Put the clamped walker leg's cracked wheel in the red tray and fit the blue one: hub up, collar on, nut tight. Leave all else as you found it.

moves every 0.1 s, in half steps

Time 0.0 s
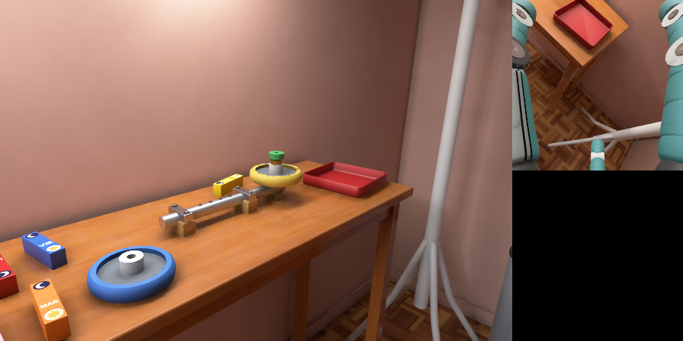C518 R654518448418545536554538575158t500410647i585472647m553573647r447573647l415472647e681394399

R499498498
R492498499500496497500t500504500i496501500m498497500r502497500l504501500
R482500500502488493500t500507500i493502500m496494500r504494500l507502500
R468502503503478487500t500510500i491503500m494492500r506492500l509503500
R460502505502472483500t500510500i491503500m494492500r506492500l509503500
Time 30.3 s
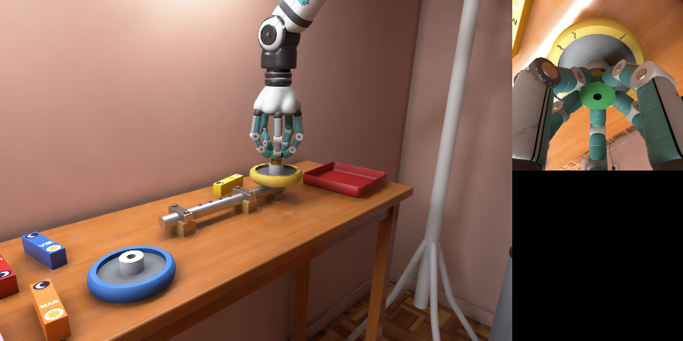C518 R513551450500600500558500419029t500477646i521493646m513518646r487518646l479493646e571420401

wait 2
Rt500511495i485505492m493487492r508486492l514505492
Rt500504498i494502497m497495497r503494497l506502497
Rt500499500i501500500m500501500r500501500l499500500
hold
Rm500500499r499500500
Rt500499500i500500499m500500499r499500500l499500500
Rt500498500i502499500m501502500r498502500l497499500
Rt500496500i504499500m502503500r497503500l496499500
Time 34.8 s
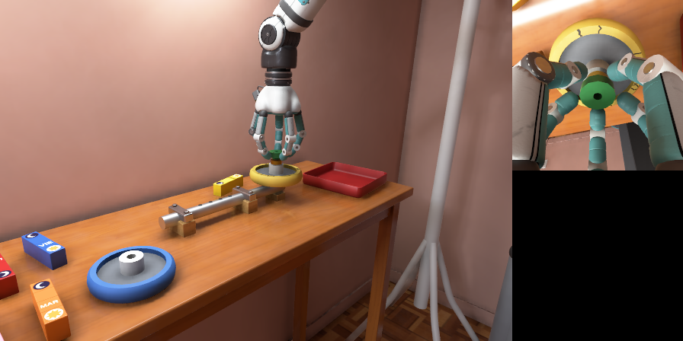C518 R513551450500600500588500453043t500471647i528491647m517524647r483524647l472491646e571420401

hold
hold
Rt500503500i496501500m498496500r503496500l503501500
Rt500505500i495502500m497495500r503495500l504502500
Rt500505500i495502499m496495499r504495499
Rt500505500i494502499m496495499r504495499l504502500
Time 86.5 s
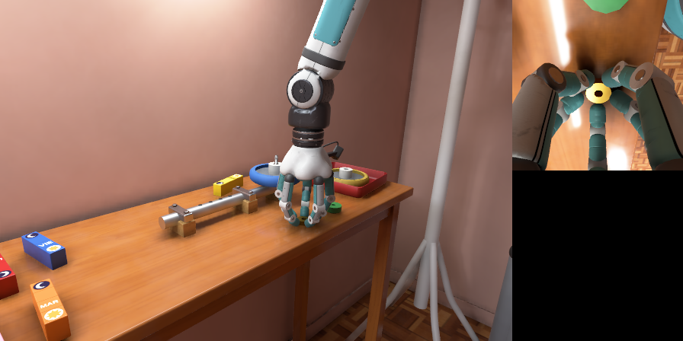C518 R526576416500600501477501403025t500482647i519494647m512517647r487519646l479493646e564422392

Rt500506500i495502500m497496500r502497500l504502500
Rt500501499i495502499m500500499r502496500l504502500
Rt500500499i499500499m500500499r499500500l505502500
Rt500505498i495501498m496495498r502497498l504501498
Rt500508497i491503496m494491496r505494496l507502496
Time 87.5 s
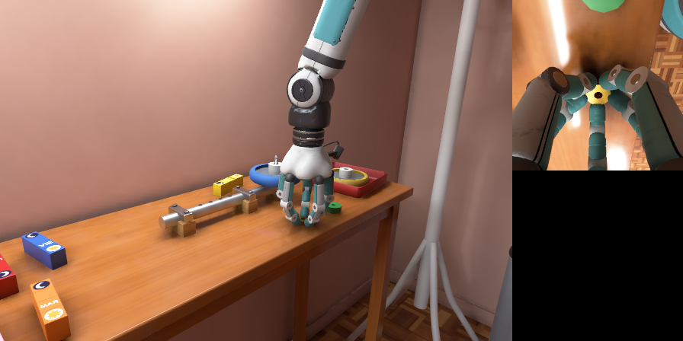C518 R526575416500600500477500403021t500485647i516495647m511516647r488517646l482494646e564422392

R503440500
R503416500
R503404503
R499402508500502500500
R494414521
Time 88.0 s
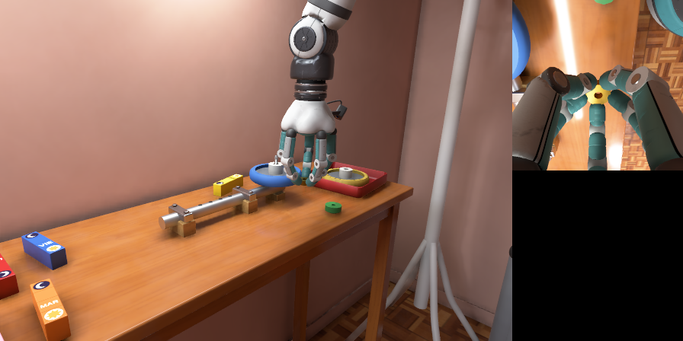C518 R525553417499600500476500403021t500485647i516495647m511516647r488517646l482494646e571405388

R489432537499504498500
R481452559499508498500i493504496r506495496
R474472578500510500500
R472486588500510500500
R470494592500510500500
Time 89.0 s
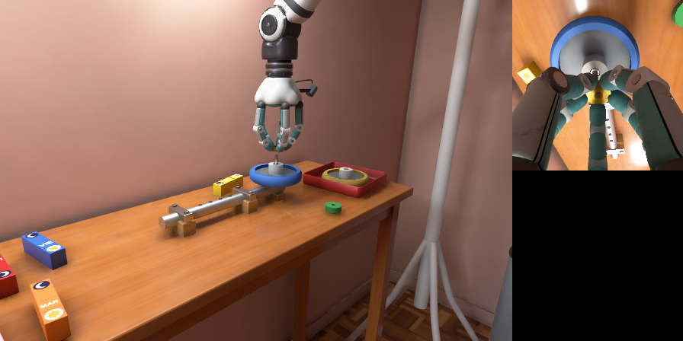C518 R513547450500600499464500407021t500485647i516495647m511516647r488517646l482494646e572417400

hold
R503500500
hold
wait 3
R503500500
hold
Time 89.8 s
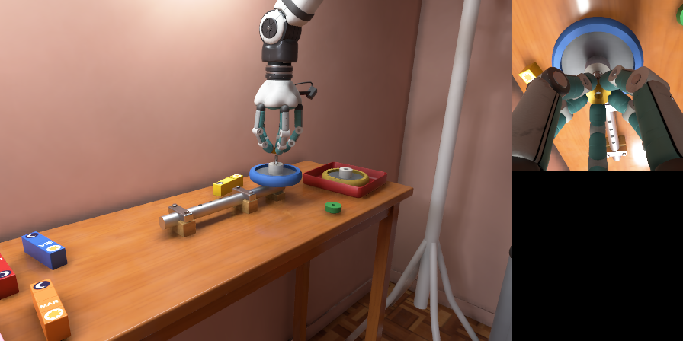C518 R513548450500600500463500407021t500485647i516495647m511516647r488517646l482494646e572418400

hold
hold
R503500500
R504504502
R504508502
R504508502
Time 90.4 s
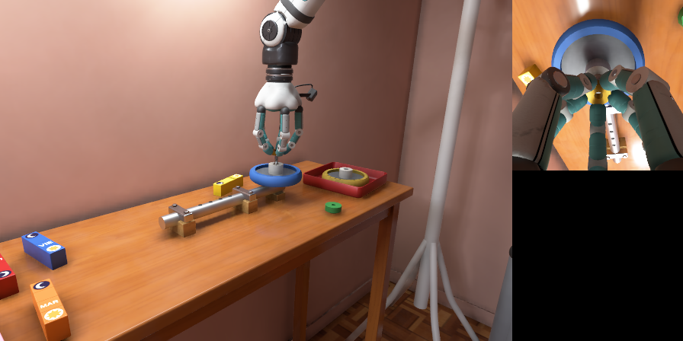C518 R513549451500600500463500407021t500485647i516495647m511516647r488517646l482494646e572419401

R503508500
R503510500
R502510499t500505498m494491495r506495497
R502510499
R503508500
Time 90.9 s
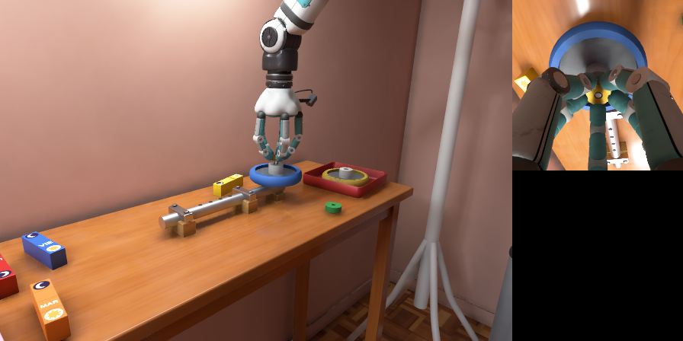C518 R514553451500600500463500407021t500485647i516495647m511516647r488517646l482494646e571421401

R503508500
R503510500
R502508499
hold
hold
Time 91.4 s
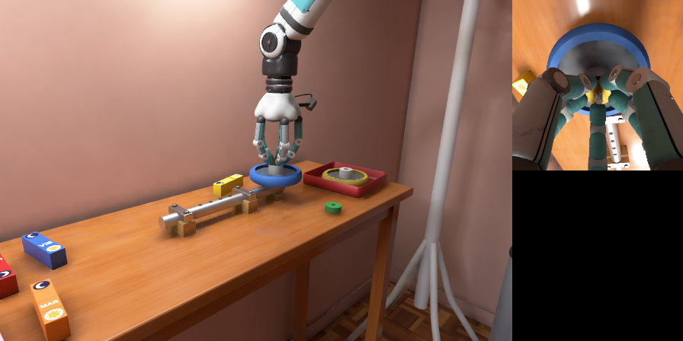C518 R513555451500600500463500407021t500485647i516495647m511516647r488517646l482494646e571423402

R503500500t500503498i495503497m496493496r505496497l503501498
Rt500501499i498501499m498497498r502498499l501501499
Rt500499500i501500500m500501500r500501500l500499500
Rl500499500
Rt500499500m500501500r500501500l499500500
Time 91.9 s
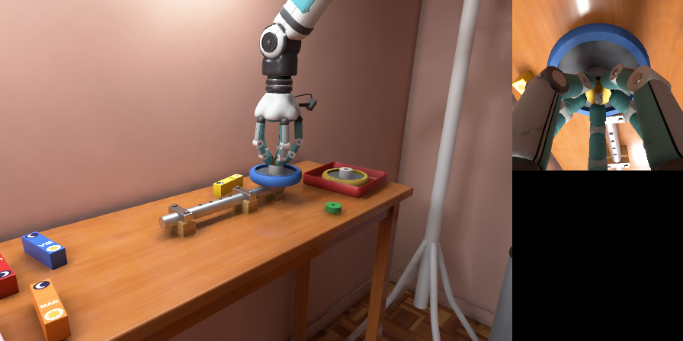C518 R513555451500600500463500407023t500483647i518495647m512517647r487518646l481494646e571423402

Rt500499500i501500500m501501500r499501500l499500500
Rt500498500i502499500m502502500r499502500l497500500
Rt500493500i506498500m503504500r496505500l494498500
Rt500490500i508497500m505506500r495507500l491497500
Rt500488500i510497500m506508500r493509500l489496501
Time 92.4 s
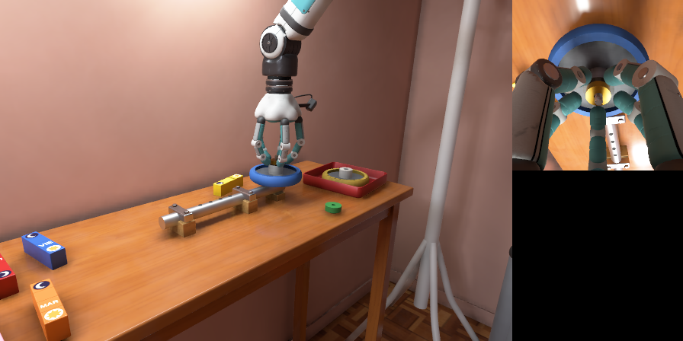C518 R514555451500600500463500407038t500475647i524492647m516522647r483524646l474492646e571423402

Ri508497500
Rm502503499l496498500
Rt500498499r499501500
Rr501499500l501500500
Rr502498500
R503480500r502497500
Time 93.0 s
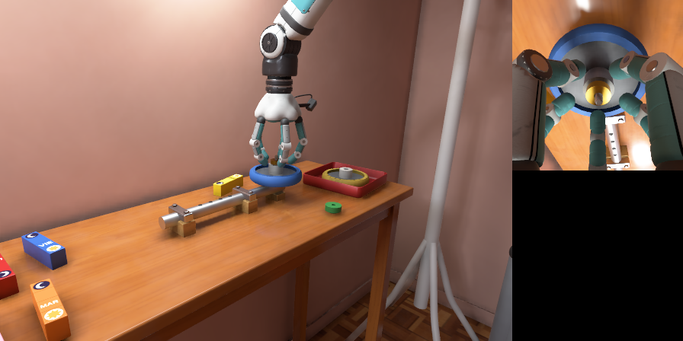C518 R514555451500600500463500407049t500468646i530490647m519526646r480527646l469490647e571423402

R504456499r501498500
R511442494500496500500
R520444486500490500500
R537460475500484500500
R552480465500476500500
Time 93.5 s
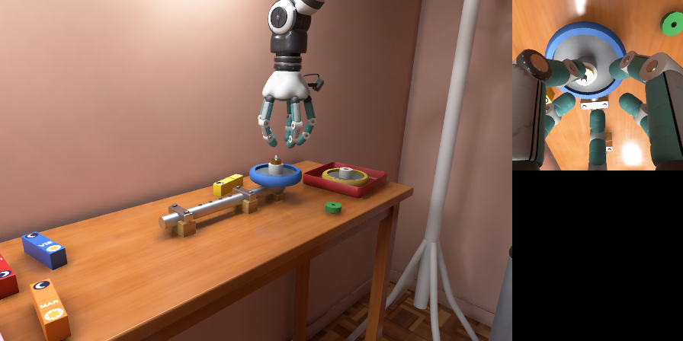C518 R519543447500600500472500404048t500468646i530490647m519526646r481526646l469490647e575411399

R565492457500470500500
R572496452499466498500
R575502449499464498500
R575512449500464500500
R565528457500470500500
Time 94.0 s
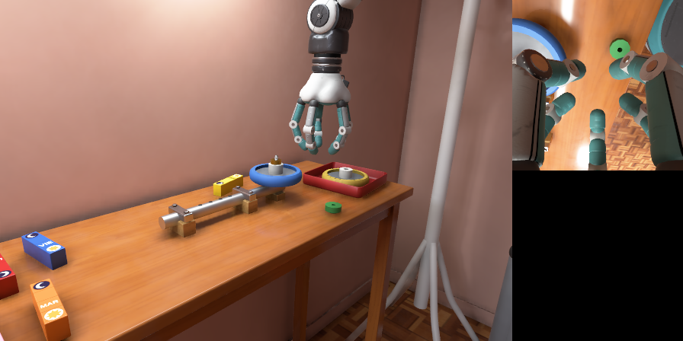C518 R538544434500600500503500400048t500468646i530490647m519526646r481526646l469490647e581399395

R553546467499476498500
R535568476499484498500
R518584488500492500500
R509578495500496500500
R504558499
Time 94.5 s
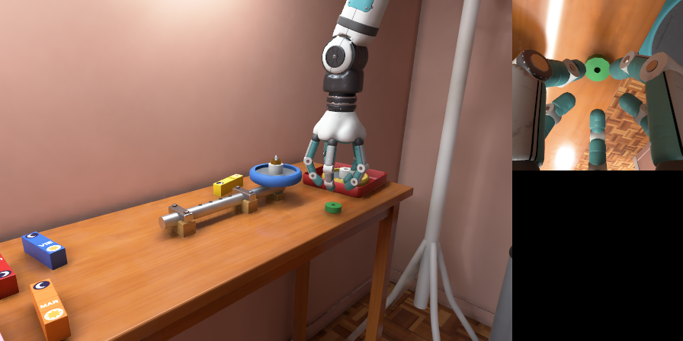C518 R544563430501600500514500401048t500468646i530490647m519526646r481526646l469490647e578408399

R503530500
R502510499
hold
hold
R502518499
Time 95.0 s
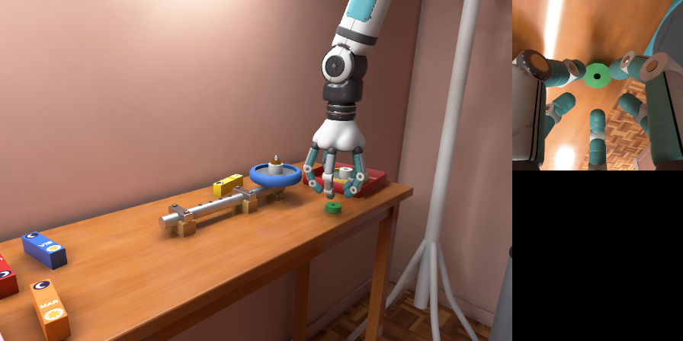C518 R544566430500600500514500401048t500468646i530490647m519526646r481526646l469490647e576411400

R502538499
R502546499
R503540500
R503524500
hold
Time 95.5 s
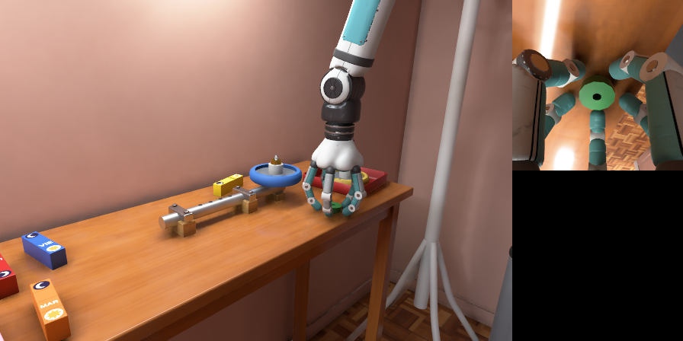C518 R544576430500600500514500401048t500468646i530490647m519526646r481526646l469490647e574420403

hold
hold
Rt500501500i498501500m500499500r501499500l502501500
Rt500504500i495502500m498497500r503496500l505502500
Ri495502500l505502500
Rt500504501i495502500m498497501r503496501l505502500
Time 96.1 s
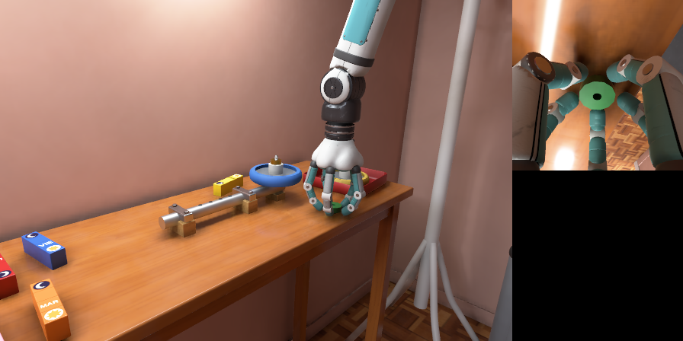C518 R544576430500600500514500401042t500471646i527491647m517524646r483523646l473491647e574419403

Rt500504500i495502499m498497500r503496500l505502499
Rt500505500i495502500m497496500r503496500l505502500
Rt500505500i495501500m497496500r504495500l505501500
Rt500503500i500499500m497496500r501499500l502500500
Rt500499499i500499499m497496500l500500499
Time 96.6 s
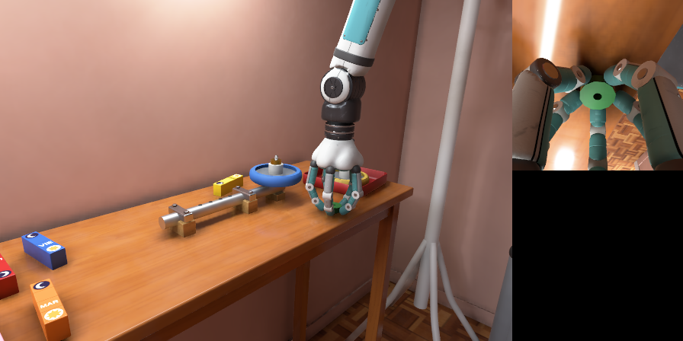C518 R544576430500600500514500401032t500476647i523493647m514519647r486520648l477493647e574419403

Rt500504498i494502498m498497498r504494497l505501498
Rt500510496i486505494m494492495r508488494l513504494
Rt500515493i481507490m490486490r512483489l519506490
R502494499t500516493i479507489m489484490r513482489l521507489
R502474499t500515493i480506489r512481488
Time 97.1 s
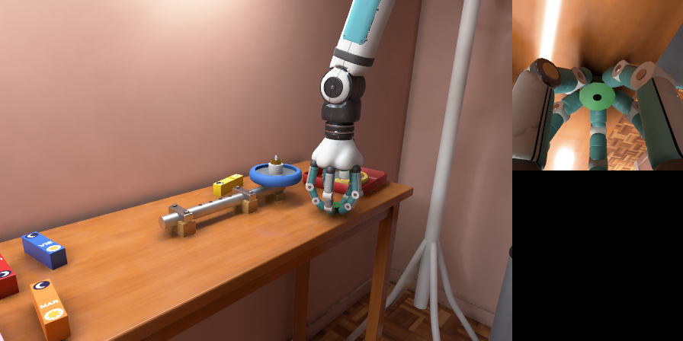C518 R544575430500600500514500401029t500477646i520493646m513518646r487519647l479494646e574419403

R503450500t500514493l520506489
R501424502
R501408502i481507489l521505489
R494402505500496500500
R486408511500492500500
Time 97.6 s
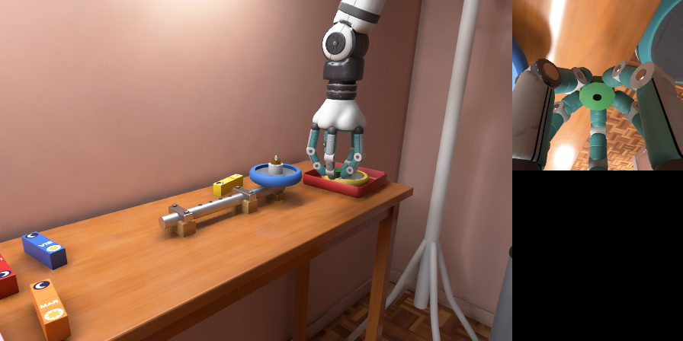C518 R543553431500600500516500401029t500477646i520493646m513518646r487519647l479494647e579404397

R469426523498484501500
R453448534498478501500
R439470542500470500500
R431486549500466500500
R428496551500464500500
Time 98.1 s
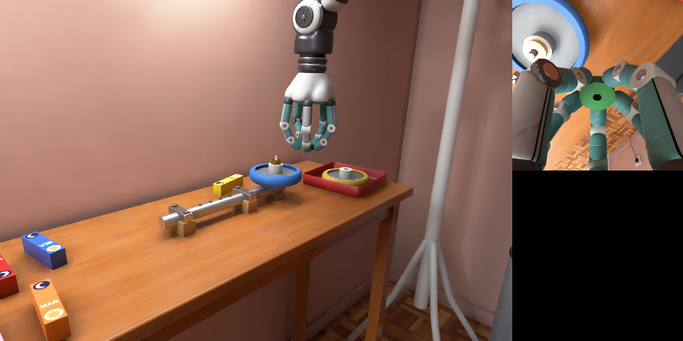C518 R529544439500600500537500407029t500477646i520493646m513518646r487519647l479494647e579403396

R430498550500466500500r510480488
R439500542500470500500
R453504534501476502500
R471514521501484502500
R485522513501490502500
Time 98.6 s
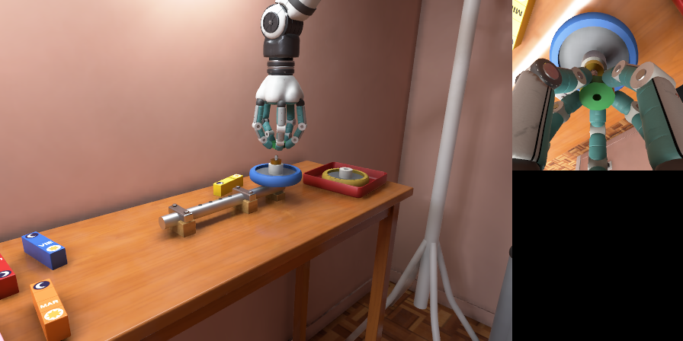C518 R514546450500600500559499420029t500477647i520493646m512518646r487519647l479493647e573416400

R494516505
hold
hold
R504498499
hold
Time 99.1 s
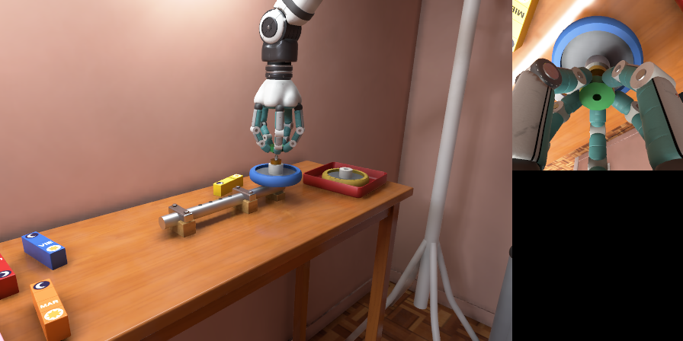C518 R513548450500600500560500420029t500477647i520493646m512518646r487519647l479493647e572418400

R504502502
R504506502
R504508499
R504508499
R502510499
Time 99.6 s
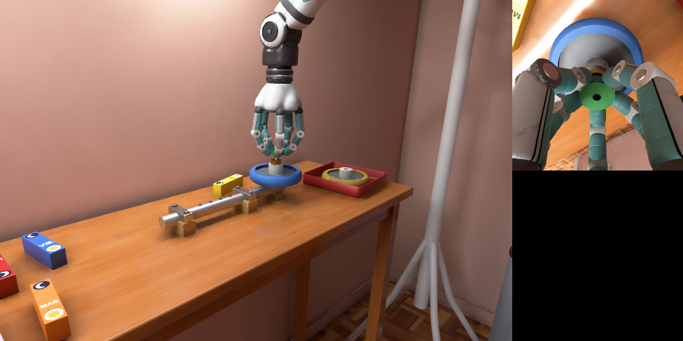C518 R514550450500600500560500420029t500477647i520493646m512518646r487519647l479493647e572419401

R503510500
hold
hold
R503502500500544500500
R503502500500588500500
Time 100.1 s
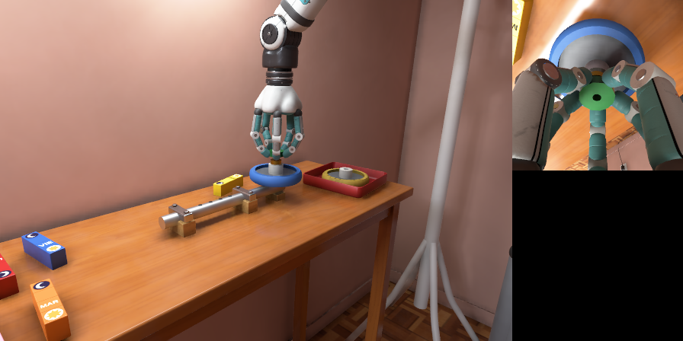C518 R513551450500600500542500409029t500477646i520493646m512518646r487519647l479493647e572420401

R503502500500606500500
R503502500500608500500
R503502500500610500500
R503502500498610501500
R503502500498610501500m491485491r510480489l521506488
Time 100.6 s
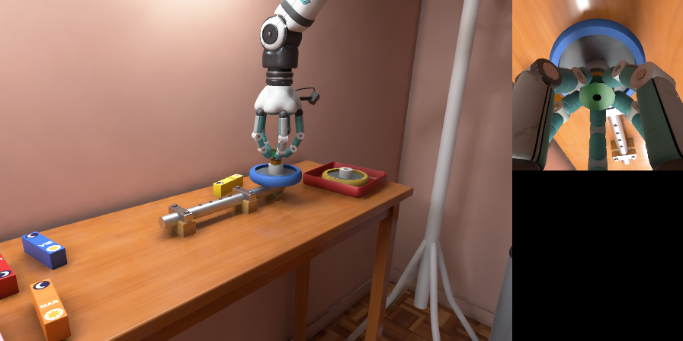C518 R513551450499600500456500410029t500477646i520493646m513518646r487519647l479493647e572420401

R503502500500608500500
R503502500500608500500
R503502500500610500500
R504502502500610500500
R504502502500608500500
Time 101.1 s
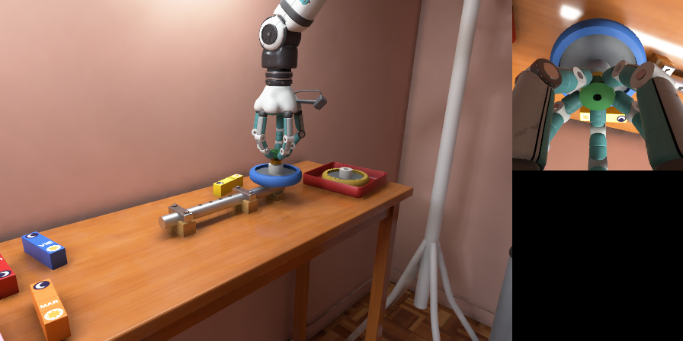C518 R513551450500600501400500498029t500477646i520493646m513518646r487519647l479494647e572420401

R504502502498608501500
R504502502498608501500
R504502502500610500500i482508490r509480489l521505488
R504502502500610500500
R506502501500608500500
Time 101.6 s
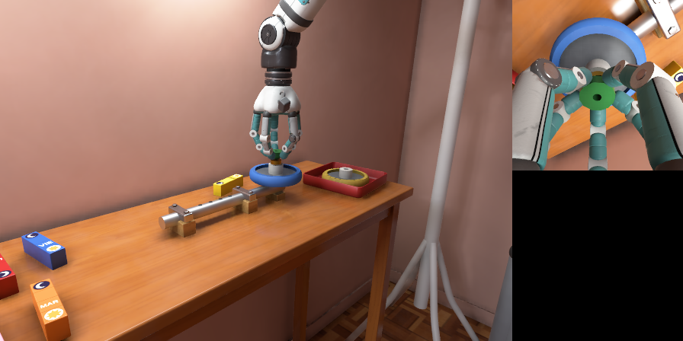C518 R513551450500600500444500583029t500477646i521493647m513518646r487519647l479493646e571420401

R506502501500608500500
R506502501500610500500
R506502501500610500500
R506502501500608500500
R506502501500608500500
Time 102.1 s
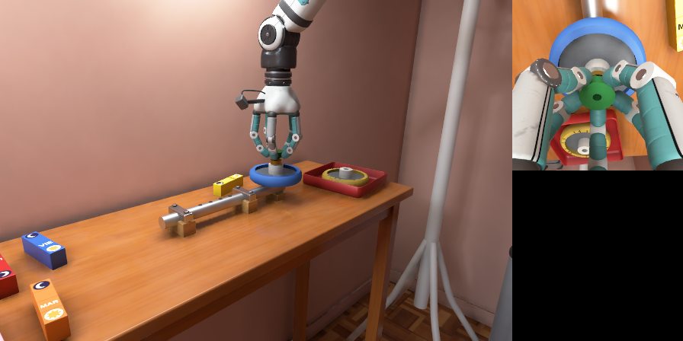C518 R513551450501600500538500592029t500477646i521493647m513518646r487519647l479493646e571421401

R506502501500610500500
R504502499500610500500
R504502499500608500500
R504502499500608500500
R504502499500610500500
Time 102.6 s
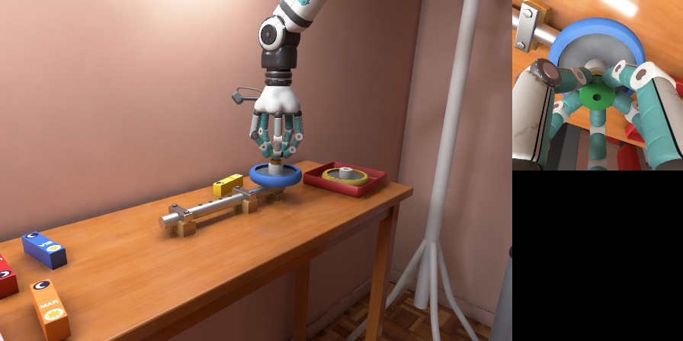C518 R513551450500600500598500518029t500477646i521493647m513518646r487519647l479493646e572421401

R504502499500610500500
R504502499500608500500
R504502499500580500500r508479489
R504502499500538500500
hold
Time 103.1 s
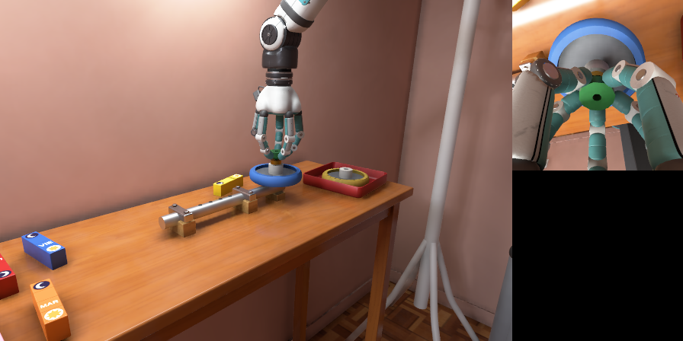C518 R513551450500600500589500454029t500477646i520493646m513518646r487518647l479493646e572420401

R503502500500502500500
R503498500500500500500
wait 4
Rt500508496i490504495m495491495r505488494l512503494
Rt500501500i499500500m499499500r501499500l501500500
Rt500499500i501500500m500501500r500501500l499500500
Rm500501500
Rt500500499i501500499m501500499r499500499l500500499
Rt500499499m501500499r499500499l500500499
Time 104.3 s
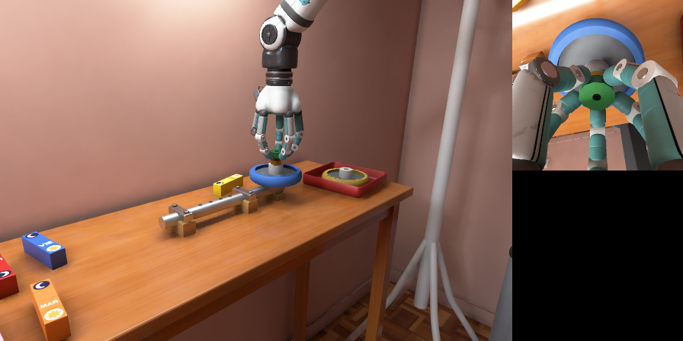C518 R513551450500600500589500454033t500475647i522493647m514520646r485520647l476492647e572420401

Rt500496500i504499500m503503500r497503500l496499500
Rt500494500i506498500m504505500r496505500l494498500
Rt500496500m503504501r497504500l495498500
Rt500499500i503499500r499502500l498499500
R502498499500480500500
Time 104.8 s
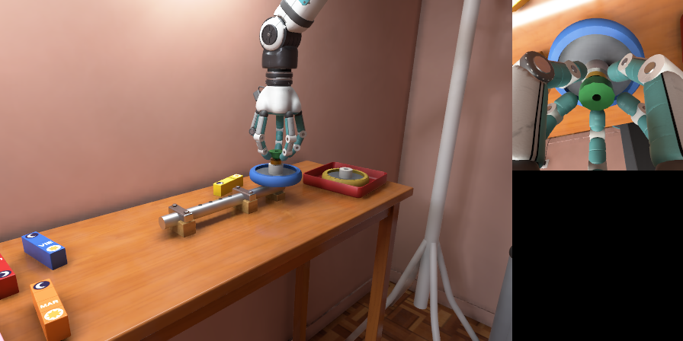C518 R513551450500600500589500454044t500470646i528491646m517524647r482524647l471491647e572420401

R502500499500440500500r501499500
R502500499500408500500
R503500500500396500500
R503498500500392500500
R503498500500392500500
